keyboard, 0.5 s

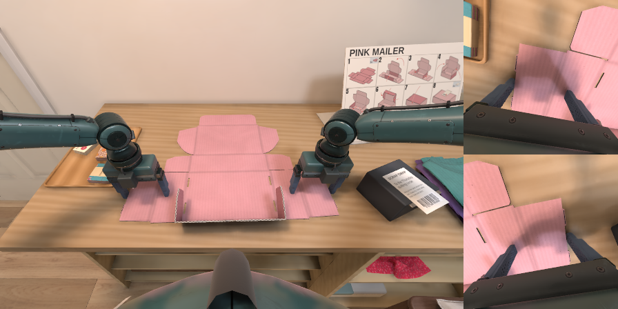R 220 484 357, -4 100 -1, 100 4 3, 100. L -230 484 344, 5 100 0, 100 -5 2, 100. Base. Head 0 45. Camera 498, 0 70 71, 100 0 0

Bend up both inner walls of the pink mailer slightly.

R> a4 r11 l4 x1 L> d4 r11 j4 x1
